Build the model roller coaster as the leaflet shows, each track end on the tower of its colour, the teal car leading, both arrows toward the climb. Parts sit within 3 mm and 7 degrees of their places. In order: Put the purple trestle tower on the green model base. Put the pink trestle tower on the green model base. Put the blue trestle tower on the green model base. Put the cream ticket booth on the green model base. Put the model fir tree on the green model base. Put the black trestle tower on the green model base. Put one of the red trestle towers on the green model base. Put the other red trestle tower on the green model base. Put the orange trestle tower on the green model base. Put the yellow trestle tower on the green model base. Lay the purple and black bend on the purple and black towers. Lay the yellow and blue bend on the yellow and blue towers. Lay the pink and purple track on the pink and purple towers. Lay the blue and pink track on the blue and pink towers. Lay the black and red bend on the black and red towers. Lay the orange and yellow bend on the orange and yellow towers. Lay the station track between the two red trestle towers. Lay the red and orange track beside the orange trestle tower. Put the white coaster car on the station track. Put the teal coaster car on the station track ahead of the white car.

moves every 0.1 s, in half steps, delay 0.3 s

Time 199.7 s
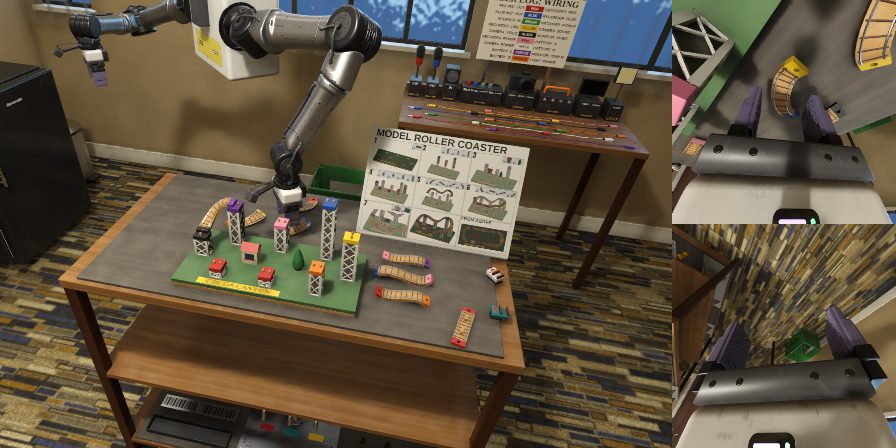C536 R297648652500600500445500583094e312613731 L479683501501600501463499593051e513565515

hold
L500500500
hold
hold
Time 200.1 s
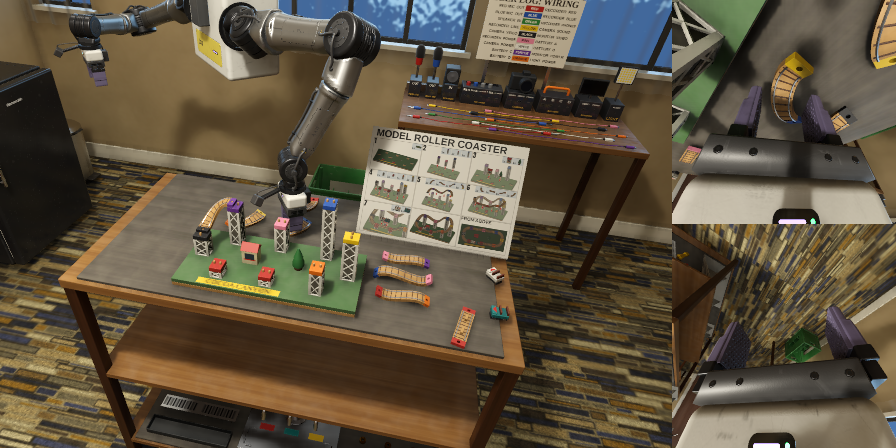C536 R296647651500600500445500583094e312613731 L480686501500600500464500593051e513566514

hold
L502506501500500497500
L504514501500500494500
L502524501
L500530500501500498489
L500530500
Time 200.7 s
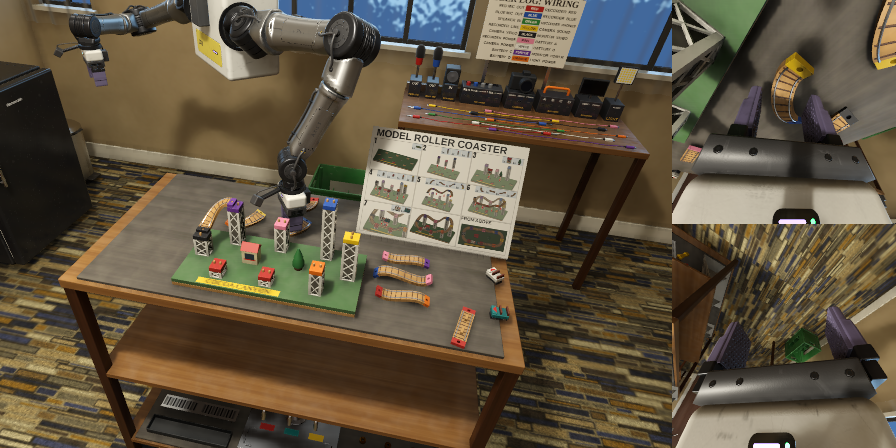C536 R296648651500600500445500583094e312613731 L481687501501600499464501593051e512567513

L502524501500500500500
L500512500
hold
L500500500
